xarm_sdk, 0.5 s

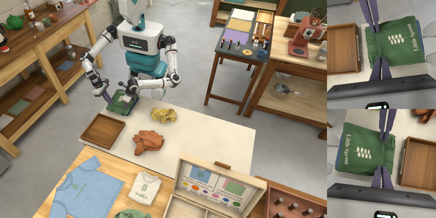R 531 -48 873, -1 34 -94, 100 2 0, 6. L 521 74 874, 0 -34 -94, -100 -2 0, 5. Base. Camera 1350 683 2018, -60 -23 -76, -35 93 0
right.set_servo_cartesian([531.1, -48.2, 873.4, -179.8, -20.0, 91.0])
right.set_gripper_position(37)
left.set_servo_cartesian([520.9, 73.7, 874.4, 179.8, -19.6, -88.7])
left.set_gripper_position(32)
base.move(0.0, 0.0, 0.0)

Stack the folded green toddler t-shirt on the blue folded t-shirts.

right.set_servo_cartesian([532.3, -47.9, 871.0, -179.8, -19.9, 91.0])
right.set_gripper_position(157)
left.set_servo_cartesian([521.3, 73.4, 872.4, 179.9, -19.5, -88.7])
left.set_gripper_position(158)
